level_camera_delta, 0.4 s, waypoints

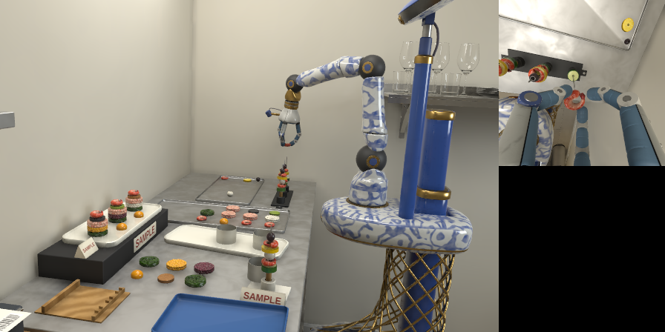R 166 272 1911, -9 99 13, 46 -8 89, 29, tips 0 -25 146, 15 9 143, -22 13 146. Base. Camera 498, 1 20 98, 100 -4 0

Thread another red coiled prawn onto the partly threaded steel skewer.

R502551504500500500485t500505498i500500500m505493498
